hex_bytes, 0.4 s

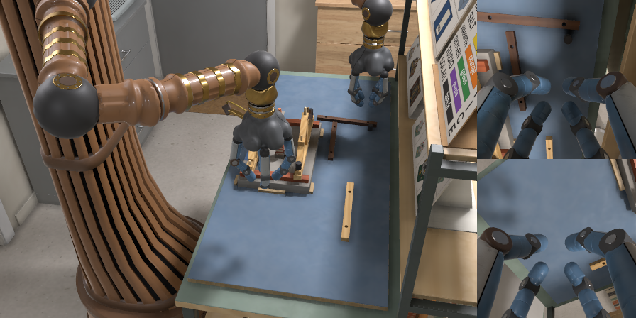R 17 831 1018, 0 100 0, 100 0 4, 37, tips 0 -28 179, 28 0 179, 0 29 179, -29 0 179. L 347 888 1432, -1 100 0, 85 1 53, 28, tips 0 24 179, 24 0 179, 0 -24 179, -24 0 179. Base. Camera 1052, -3 61 79, 100 5 0

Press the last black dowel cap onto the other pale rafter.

800800800800800800CF58008008008008008008008008008008008008739C5AC8800800800DB3800800800800800800800800800800800800800800800
